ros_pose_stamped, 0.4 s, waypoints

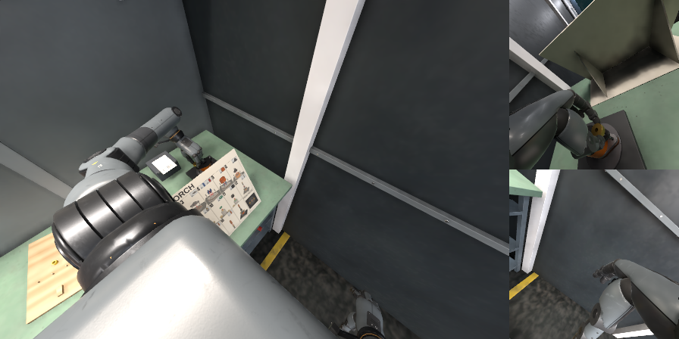R 294 -197 834, 1 1 -100, 100 0 1, 96, tips 17 -13 122, 29 106 123, 6 107 125, -18 107 121. L 337 617 915, 2 -1 -100, -31 95 -2, 9, tips 17 -28 123, 25 -63 125, 6 -44 67, -13 -42 60. Base. Head 40 52. Camera 108 49 1545, 48 40 -78, 64 -77 0
right_pose: {position: {x: 0.2936, y: -0.1969, z: 0.8341}, orientation: {x: 0.707, y: 0.707, z: 0.005, w: 0.000}}
right_gripper: {position: 0.0960}
right_thumb: {thumb_x: 0.0168, thumb_y: -0.0128, thumb_z: 0.1219}
right_index: {index_x: 0.0291, index_y: 0.1060, index_z: 0.1235}
right_middle: {middle_x: 0.0056, middle_y: 0.1070, middle_z: 0.1246}
right_ring: {ring_x: -0.0180, ring_y: 0.1068, ring_z: 0.1211}
left_pose: {position: {x: 0.3371, y: 0.6172, z: 0.9148}, orientation: {x: -0.156, y: 0.988, z: -0.008, w: 0.008}}
left_gripper: {position: 0.0094}
left_thumb: {thumb_x: 0.0170, thumb_y: -0.0277, thumb_z: 0.1233}
left_index: {index_x: 0.0250, index_y: -0.0631, index_z: 0.1248}
left_middle: {middle_x: 0.0056, middle_y: -0.0440, middle_z: 0.0671}
left_ring: {ring_x: -0.0134, ring_y: -0.0419, ring_z: 0.0599}
base: {forward: 0.0000, left: 0.0000, turn_left: 0.000}
head: {pan: 0.698, tilt: 0.900}

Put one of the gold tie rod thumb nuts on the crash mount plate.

right_pose: {position: {x: 0.2935, y: -0.1970, z: 0.8341}, orientation: {x: 0.707, y: 0.707, z: 0.005, w: 0.000}}
right_thumb: {thumb_x: 0.0168, thumb_y: -0.0127, thumb_z: 0.1219}
right_index: {index_x: 0.0291, index_y: 0.1059, index_z: 0.1235}
left_pose: {position: {x: 0.3389, y: 0.6164, z: 0.9125}, orientation: {x: -0.156, y: 0.988, z: -0.012, w: 0.009}}
left_gripper: {position: 0.0000}
left_thumb: {thumb_x: 0.0183, thumb_y: -0.0323, thumb_z: 0.1223}
left_index: {index_x: 0.0249, index_y: -0.0585, index_z: 0.1236}
left_middle: {middle_x: 0.0056, middle_y: -0.0440, middle_z: 0.0672}
left_ring: {ring_x: -0.0134, ring_y: -0.0419, ring_z: 0.0600}
